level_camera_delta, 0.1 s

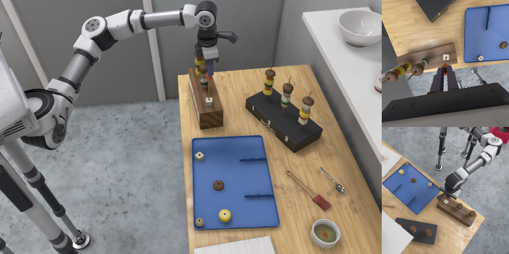R 27 787 978, 4 100 1, 16 0 -99, 10. Base. Camera 1044, -4 74 67, 100 5 0

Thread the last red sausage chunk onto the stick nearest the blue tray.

R498523501502500485500 B500500500
